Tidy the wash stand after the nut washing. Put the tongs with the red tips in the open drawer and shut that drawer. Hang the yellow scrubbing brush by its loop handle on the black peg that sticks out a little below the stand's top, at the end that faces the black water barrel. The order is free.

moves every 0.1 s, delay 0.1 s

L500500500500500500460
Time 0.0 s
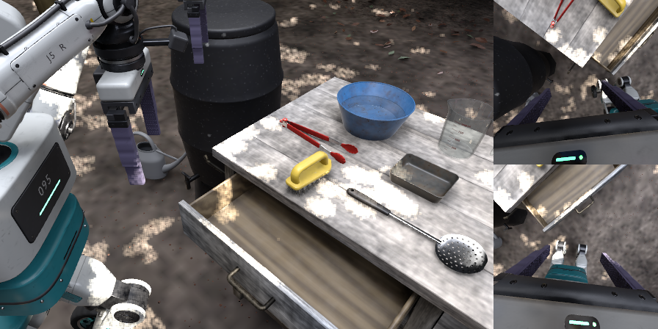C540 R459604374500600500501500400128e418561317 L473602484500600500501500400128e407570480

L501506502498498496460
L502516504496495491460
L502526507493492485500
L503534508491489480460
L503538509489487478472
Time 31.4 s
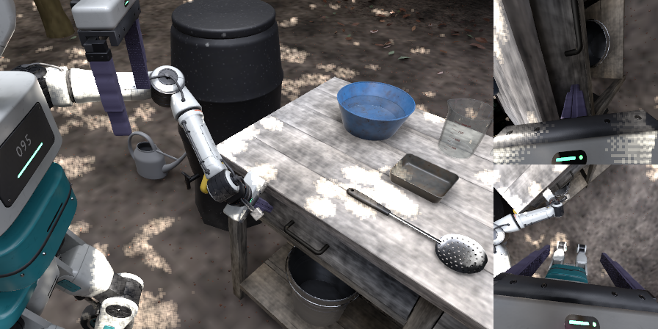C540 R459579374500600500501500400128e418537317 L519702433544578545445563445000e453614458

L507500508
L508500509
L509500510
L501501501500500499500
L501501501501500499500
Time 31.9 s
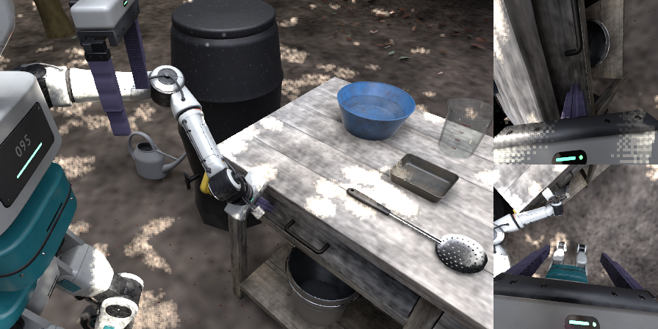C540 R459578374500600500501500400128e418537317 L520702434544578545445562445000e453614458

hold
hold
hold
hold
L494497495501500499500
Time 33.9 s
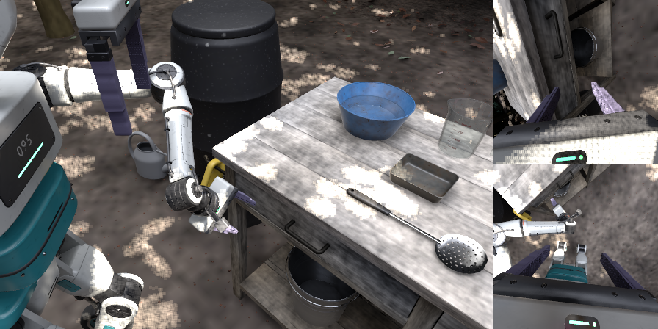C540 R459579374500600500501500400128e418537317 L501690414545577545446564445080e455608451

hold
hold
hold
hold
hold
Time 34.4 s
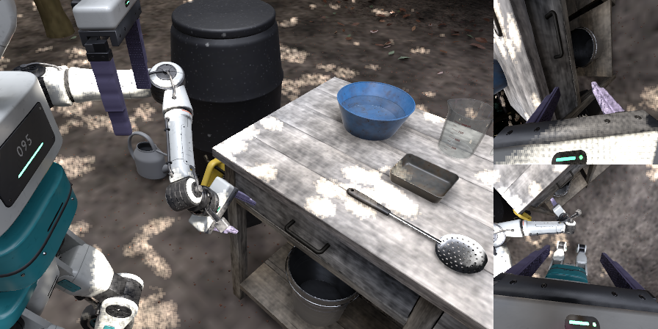C540 R459579374500600500501500400128e418537317 L501690414545577545446564445080e455608451

done
